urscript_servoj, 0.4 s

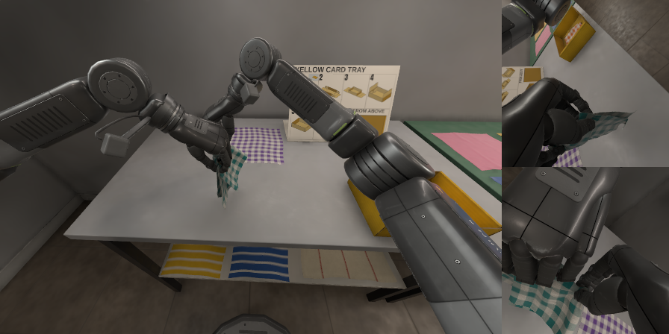R joints 100 3 -61 63 94 -85 -29, 540 98 996, 0 -2 -100, 1 100 -2, 0, tips 17 40 124, 21 53 127, 6 50 127, -12 47 122, -27 48 110. L joints 109 49 -77 110 111 -68 -31, 452 100 994, 20 -1 -98, 1 100 -1, 0, tips 17 -46 123, 20 -62 124, 2 -53 128, -13 -51 122, -28 -53 109. Torso joints 183. Base. Head 2 34. Camera 164 4 1270, 72 3 -69, 4 -100 -1
servoj([1.7379, 0.0527, -1.0608, 1.1026, 1.6451, -1.4767, -0.5049]) # right
rq_move(255) # right
set_thumb([0.017, 0.040, 0.124]) # right
set_index([0.021, 0.053, 0.127]) # right
set_middle([0.006, 0.050, 0.127]) # right
set_ring([-0.012, 0.047, 0.122]) # right
set_little([-0.027, 0.048, 0.110]) # right
servoj([1.9042, 0.8545, -1.3476, 1.9282, 1.9427, -1.1874, -0.5379]) # left
rq_move(255) # left
set_thumb([0.017, -0.046, 0.123]) # left
set_index([0.020, -0.062, 0.124]) # left
set_middle([0.002, -0.053, 0.128]) # left
set_ring([-0.013, -0.051, 0.122]) # left
set_little([-0.028, -0.053, 0.109]) # left
set_torso([0.183])
set_base([0.000, 0.000, 0.0000])
set_head([0.0364, 0.5943])

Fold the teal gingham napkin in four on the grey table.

servoj([1.7981, -0.0319, -1.1346, 0.9844, 1.6241, -1.5673, -0.5275]) # right
set_thumb([0.020, 0.076, 0.105]) # right
set_index([0.019, 0.029, 0.115]) # right
set_middle([0.005, 0.037, 0.119]) # right
servoj([1.7977, 0.9431, -1.3021, 1.9683, 1.9849, -1.0509, -0.5981]) # left
set_thumb([0.020, -0.079, 0.103]) # left
set_index([0.020, -0.046, 0.119]) # left
set_middle([0.005, -0.036, 0.119]) # left
set_head([0.0335, 0.5944])
